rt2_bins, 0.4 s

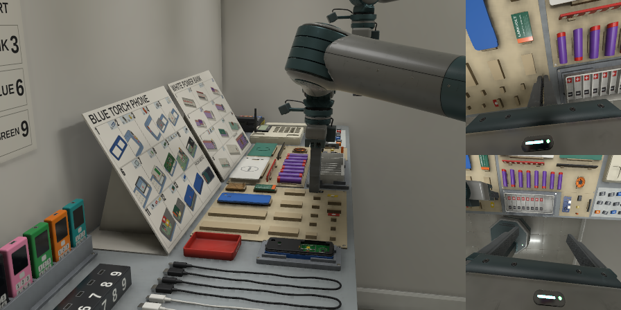R 450 -435 234, 0 0 -100, 0 -100 0, 128. L 533 -191 12, 2 0 -100, 8 -100 0, 4. Base. Camera 358 997 412, 30 -92 -26, -95 -31 -1

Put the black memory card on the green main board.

0 128 128 128 128 128 128 0 116 127 128 128 128 128 241 128 128 128
